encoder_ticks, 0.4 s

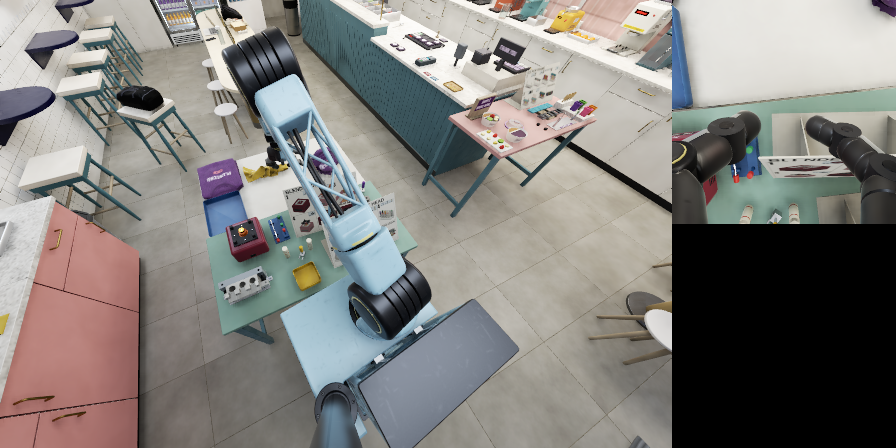R joints -8 49 -14 94 23 18 85, 878 -40 379, 36 -6 -93, -25 -97 -3, 38, tips 0 -32 176, 30 123 158, 0 29 178, -30 123 158. Torso joints 867. Base. Camera 0 168 1165, 47 -28 -84, -51 -86 0
1953,2602,1884,3117,2305,2253,3019,38,0,-32,176,30,123,158,0,29,178,-30,123,158,867,0,0,2048

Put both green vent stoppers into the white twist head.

1913,2742,1858,2924,2293,2393,3066,38,0,-32,176,30,125,157,0,29,178,-30,125,157,867,0,0,2048
